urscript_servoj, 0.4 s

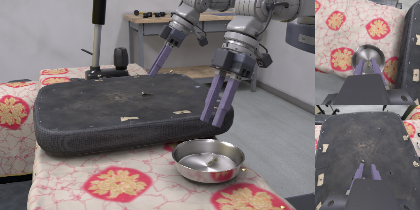R joints -21 108 113 -15 -61 35, 759 45 134, 54 -4 -84, -15 -99 -5, 22. L joints 19 110 110 0 -64 0, 733 408 119, 41 14 -90, 33 -94 0, 24. Torso joints 705. Camera 1019 1029 378, -25 -91 -32, -96 27 -1
servoj([-0.3678, 0.108, 0.113, -0.2683, -1.0599, 0.6045]) # right
rq_move(184) # right
servoj([0.3345, 0.110, 0.110, -0.0010, -1.1215, -0.0010]) # left
rq_move(178) # left
set_torso([0.705])

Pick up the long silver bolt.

servoj([-0.3979, 0.135, 0.140, -0.2860, -1.2304, 0.7284]) # right
